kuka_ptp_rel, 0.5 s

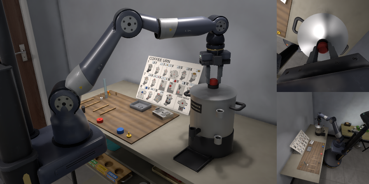R joints 36 49 41 0 89 -81, 543 -346 1099, 0 0 -100, 71 -70 0, 34. Torso joints 541. Base. Camera -342 -832 1460, 64 67 -38, 71 -70 -6

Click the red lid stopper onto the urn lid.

PTP_REL {A1 0.00, A2 0.08, A3 0.69, A4 0.00, A5 -0.76, A6 0.01}
GRIP(0.0)
SET_torso({t1 -0.8})
